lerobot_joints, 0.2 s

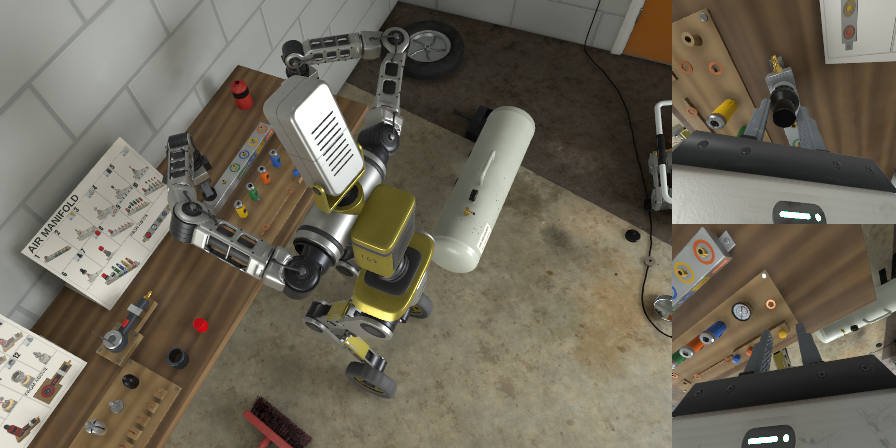R joints 137 73 -125 113 -74 95 -124, 370 -346 958, 0 0 -100, -33 -94 0, 33. L joints 110 5 -116 63 118 -79 110, 530 26 907, 0 0 -100, 87 -50 0, 38. Torso joints 315. Base. Camera -395 591 2234, 32 -40 -86, -88 -46 -12
{"right_j1.pos": 137.0, "right_j2.pos": 73.0, "right_j3.pos": -124.8, "right_j4.pos": 113.1, "right_j5.pos": -74.3, "right_j6.pos": 94.8, "right_j7.pos": -123.7, "right_grip.pos": 30, "left_j1.pos": 109.6, "left_j2.pos": 5.5, "left_j3.pos": -116.0, "left_j4.pos": 63.0, "left_j5.pos": 118.4, "left_j6.pos": -79.1, "left_j7.pos": 110.4, "left_grip.pos": 34, "t1.pos": 315.4, "forward.pos": 0.0, "left.pos": 0.0, "turn_left.pos": 0.0}

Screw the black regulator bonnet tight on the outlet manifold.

{"right_j1.pos": 136.9, "right_j2.pos": 73.0, "right_j3.pos": -124.9, "right_j4.pos": 113.2, "right_j5.pos": -74.4, "right_j6.pos": 94.7, "right_j7.pos": -123.7, "right_grip.pos": 30, "left_j1.pos": 110.7, "left_j2.pos": 5.0, "left_j3.pos": -118.5, "left_j4.pos": 62.8, "left_j5.pos": 121.3, "left_j6.pos": -77.7, "left_j7.pos": 134.3, "left_grip.pos": 0, "t1.pos": 316.5, "forward.pos": 0.0, "left.pos": 0.0, "turn_left.pos": 0.0}
